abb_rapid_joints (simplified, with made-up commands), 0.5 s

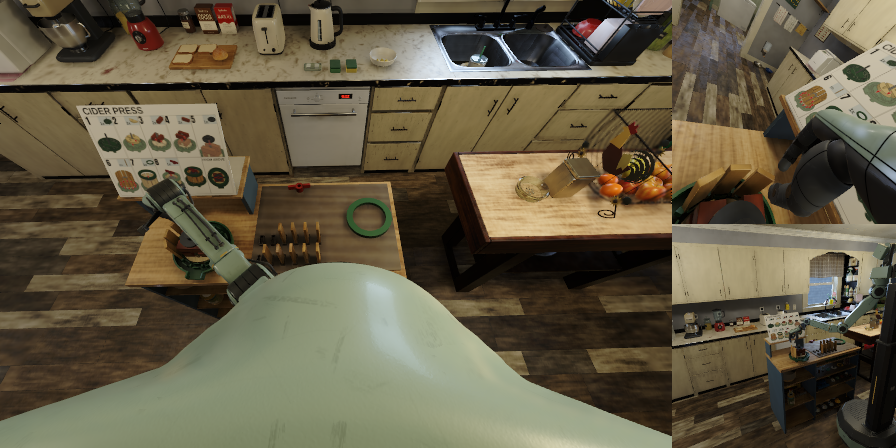R joints -49 32 73 5 -63 -7, 529 578 1010, 5 9 -99, 56 82 10, 10, tips 20 36 149, 21 77 150, 8 53 87, -13 48 79. Torso joints 780. Base. Camera 97 4 1743, 50 1 -87, 3 -100 0
MoveAbsJ [-49.1,32.3,73.3,5.4,-63.0,-7.1], v10, fine, tool0;
g_MoveTo 9.9;
Set_thumb [19.6,35.9,148.8];
Set_index [20.8,76.6,150.2];
Set_middle [8.2,53.1,87.2];
Set_ring [-13.2,48.2,79.2];
Set_torso [779.8];
Set_base [0.0,0.0,0.0];

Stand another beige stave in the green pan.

MoveAbsJ [-49.1,32.1,73.9,5.4,-63.3,-7.1], v10, fine, tool0;
g_MoveTo 9.7;
Set_thumb [19.6,36.7,148.8];
Set_index [20.9,77.1,150.0];
Set_middle [8.2,52.8,88.9];
Set_ring [-13.2,48.4,79.7];
